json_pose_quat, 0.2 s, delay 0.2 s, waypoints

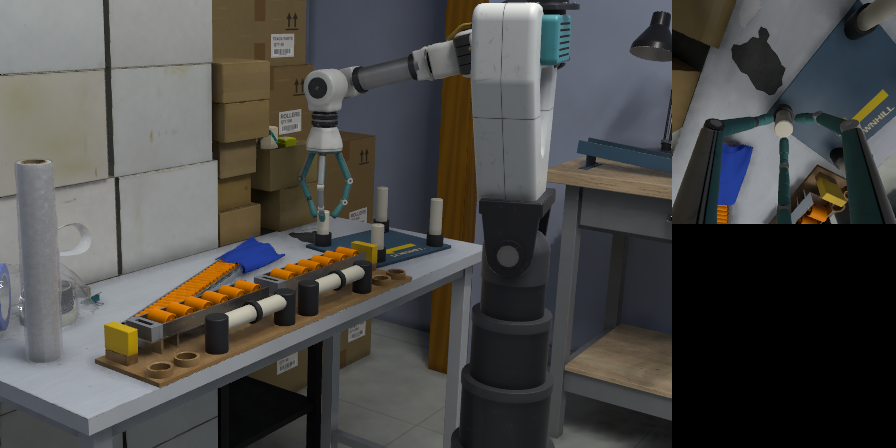R 538 -558 831, -1 1 -100, -97 26 1, 38, tips 0 -25 200, 22 13 199, -22 13 199. Base. Camera -218 1335 1307, 35 -91 -24, -93 -36 2
{"arm": {"position": [0.538, -0.558, 0.831], "rotation": [0.003, 0.609, -0.793, -0.006], "gripper": 0.038, "thumb": [0.000, -0.025, 0.200], "index": [0.022, 0.013, 0.199], "middle": [-0.022, 0.013, 0.199]}, "base": [0.000, 0.000, 0.000]}

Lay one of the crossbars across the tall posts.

{"arm": {"position": [0.509, -0.496, 0.886], "rotation": [0.001, 0.610, -0.793, 0.000], "gripper": 0.059, "thumb": [0.000, -0.036, 0.200], "index": [0.032, 0.018, 0.199], "middle": [-0.032, 0.018, 0.199]}, "base": [0.000, 0.000, 0.001]}
